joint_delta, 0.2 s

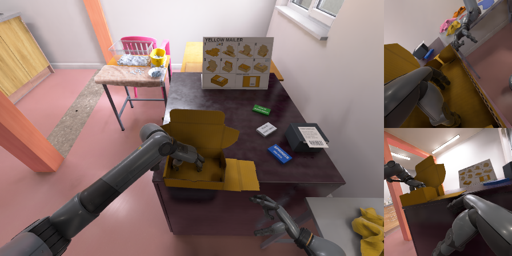R joints -1 74 -73 102 48 52 45, 333 -233 807, 18 87 -46, 93 1 38, 94, tips 17 -8 123, 29 102 125, 6 102 125, -13 40 67. L joints 22 28 -38 108 57 -72 -39, 488 16 879, 7 -1 -100, -6 100 -1, 70, tips 16 -3 123, 27 -89 124, 6 -88 125, -13 -40 62. Torso joints 720. Base. Head 0 46. Camera 129 0 1476, 70 0 -72, 0 -100 0

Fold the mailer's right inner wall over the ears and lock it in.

R530503501484477489519499t500500500i500500500m500500500r500500500 L496499500493503507492498t500497500i500501500m500499500r500499500 B500500500
